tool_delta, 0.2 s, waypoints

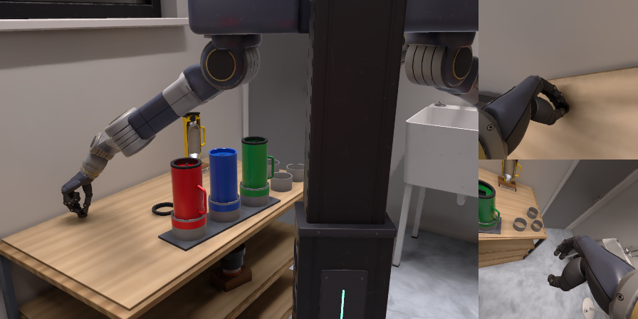R 398 254 1283, 0 100 0, -22 0 98, 43, tips 15 17 124, 24 76 125, 6 76 125, -10 40 66, -22 39 59. L -507 568 1248, 5 100 0, 100 -5 -7, 6, tips 13 -35 124, 24 -57 126, 6 -55 123, -9 -40 58, -21 -40 53. Base. Camera 615, 0 31 95, 100 1 0

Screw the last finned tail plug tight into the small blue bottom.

R500499500500500500501t500500500i500500500m500500500r500500500l501500500 L499530476491499512494t504480492i497512495m499505497r500499499l500499499 B500500500
